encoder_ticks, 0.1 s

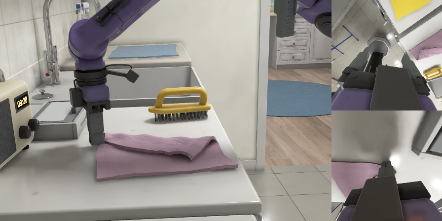R joints 130 29 -28 72 23 -61 -6, 486 -589 21, 0 0 -100, -35 -94 0, 3. L joints 127 -6 75 59 92 116 -157, 480 -96 272, 0 0 -100, 0 -100 0, 94. Torso joints 706. Camera 950 117 315, -67 -69 -27, -71 70 -4
3528,2373,1727,2870,2310,1350,1980,3,3492,1975,2898,2715,3099,3365,262,94,706

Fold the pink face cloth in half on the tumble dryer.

3544,2366,1724,2877,2307,1340,1978,0,3492,1976,2899,2717,3099,3364,263,94,706
